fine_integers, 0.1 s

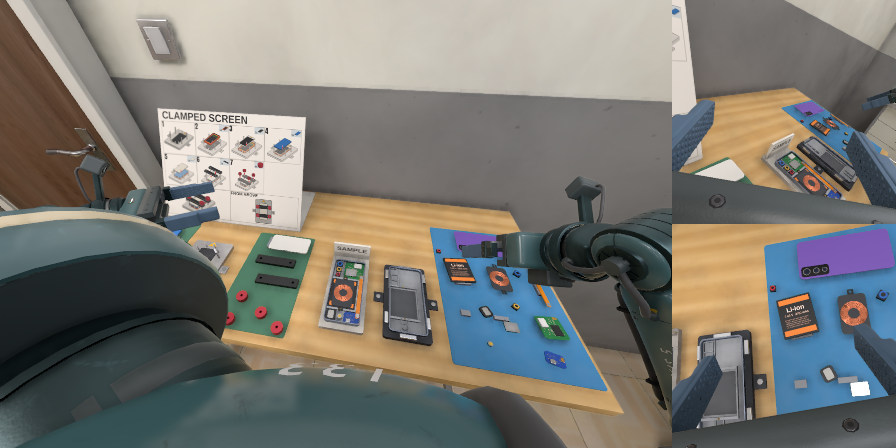R 488 -55 185, 54 31 -78, 48 -88 -1, 110. L 258 431 250, 87 -49 -7, -48 -86 17, 110. Base. Camera 98 45 513, 61 40 -68, 55 -84 0
48759,-5489,18522,-27247,-6929,-9408,11000,25847,43065,24984,19836,-3477,17692,11000,0,0,0

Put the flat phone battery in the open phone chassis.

49275,-5216,17820,-27877,-6442,-8955,11000,25840,43071,24970,19834,-3470,17692,11000,1,-5,0
